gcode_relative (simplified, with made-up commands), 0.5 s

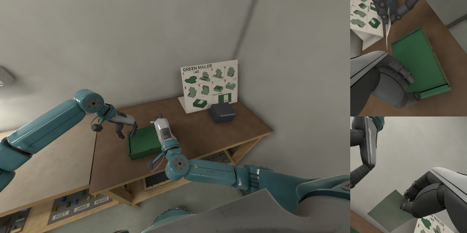R 480 -44 185, 85 2 -53, 53 2 85, 0, tips 15 44 123, 21 54 124, 4 54 125. L 487 108 129, -13 22 -97, -31 92 25, 21, tips 15 -28 124, 21 -65 125, 4 -65 125. Base. Head -16 47. Camera 131 -22 585, 66 -19 -73, -27 -96 0

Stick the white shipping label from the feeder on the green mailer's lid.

T1 G91 G1 X2.5 Y28.0 Z-4.5 A0.3 B-0.2 C0.5 S0.4
T1 M100 (thumb) -1.0 -0.3 0.5
T1 M100 (index) 0.5 -1.5 0.0
T2 G91 G1 X0.1 Y0.3 Z0.0 A0.0 B0.0 C0.0 S21.4
